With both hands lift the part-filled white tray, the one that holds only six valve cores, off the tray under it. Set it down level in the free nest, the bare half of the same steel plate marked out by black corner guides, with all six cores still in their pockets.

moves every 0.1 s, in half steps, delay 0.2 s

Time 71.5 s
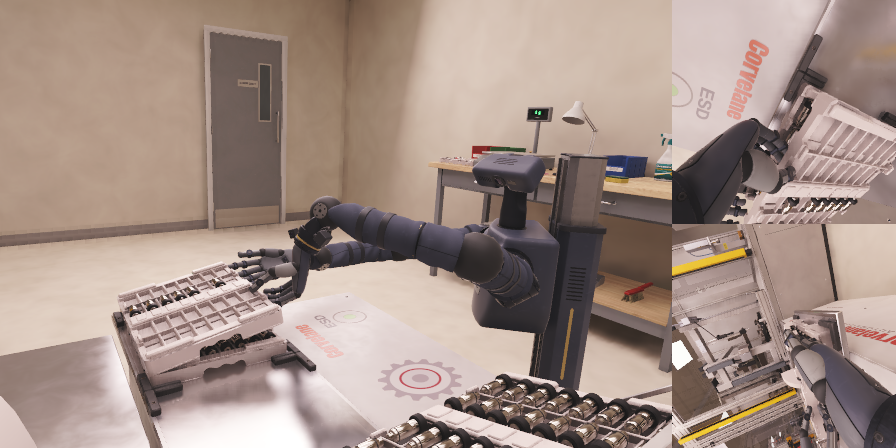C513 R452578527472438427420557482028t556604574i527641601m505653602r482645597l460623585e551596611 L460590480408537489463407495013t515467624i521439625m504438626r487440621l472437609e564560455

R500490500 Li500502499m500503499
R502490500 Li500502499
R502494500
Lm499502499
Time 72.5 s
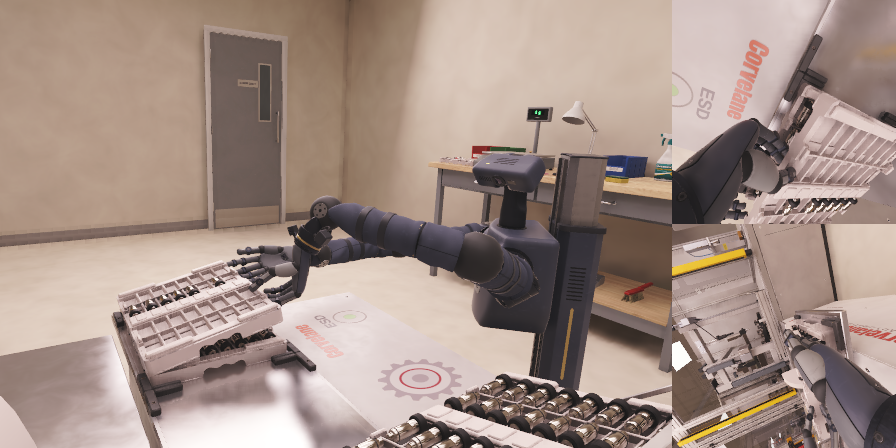C513 R452576527472438427421558482029t556604574i527641601m504654601r482645597l460623585e551594611 L460590480408537489463407495013t515468625i521440625m504440625r487440621l472437609e564560455

Rm503497503 Lt500497499
Rm503497504 L502498502m501500500
Rm502496504
hold
Rm502498503 Lt500503499i499495500m500495500r500494500l500495500
Rm503496504 L502502500t499504499i499494500m500494500
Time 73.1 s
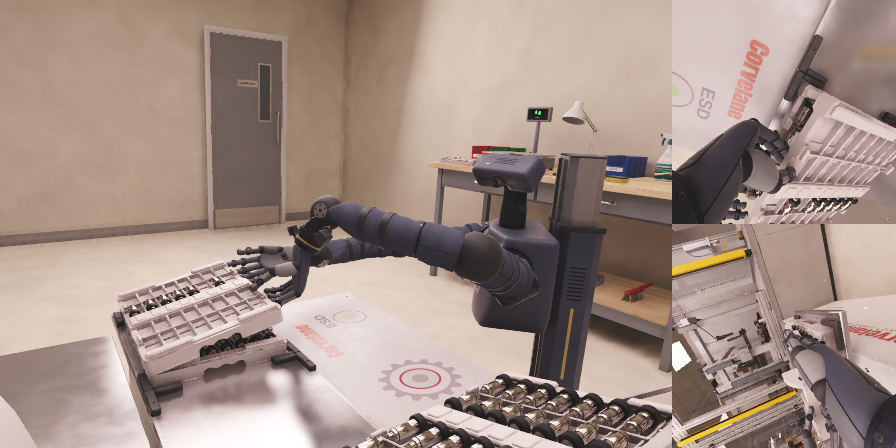C513 R452576527471438427421558482029t556604574i527641601m504654601r482645597l460623585e551594611 L460590480408537489463407495013t515467625i522440625m504440625r487440621l472437609e564560455

L502504500500498500500t499507499i499492500m500493500r500493500l500493500
L498504498500496498500t500505500i500495500
L496504500500492498500t500503500i500498500
L494504502500490498500
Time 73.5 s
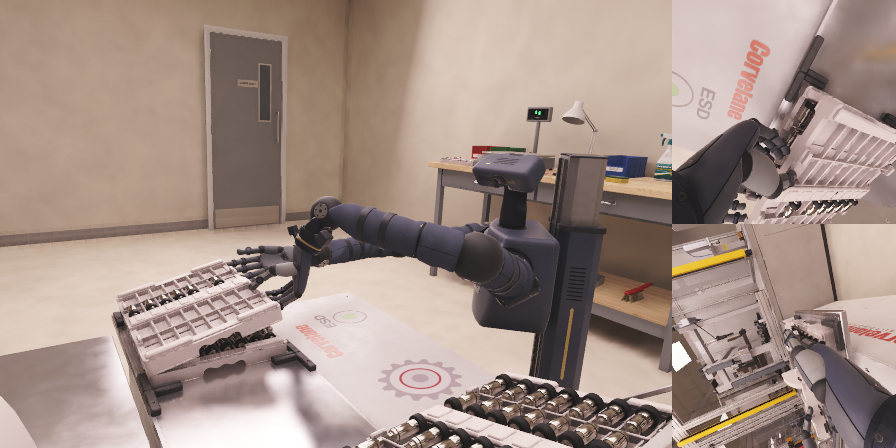C513 R452576527471438427421558482028t556604574i527641600m505652604r482645597l460623585e551594611 L460591480408538488463407495026t515474624i521433625m504433625r487433621l472431609e564560455

L496502500500492498500
Rm501500500 L498500500
Rm501500499 L500500500500498500500
Rm501500499 Lt500498500
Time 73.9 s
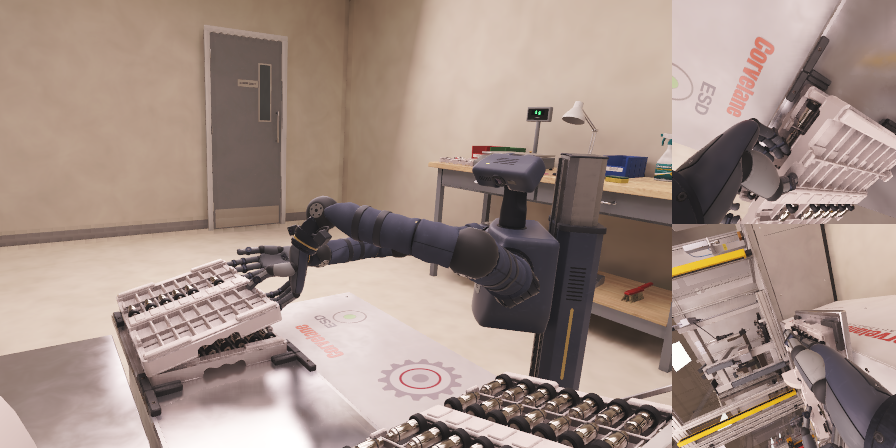C513 R452576527471438427421558482027t556604574i527641600m505651605r482645597l460623585e551594611 L459591480410539483462408493030t515476624i521432625m504432625r487431621l472429609e562558457

Rm502500498
Rm502500498 L500498500500498500500t500505500i500494500m500494500r500494500l500494500
Rm502501497 L498496500500492502500
Rm502502495 L494496500500488502500t501508500i500493500m500492500r500492500l501493500
Rm501503494 L492494503498486502500t500505500i500495500l501495500e487496513
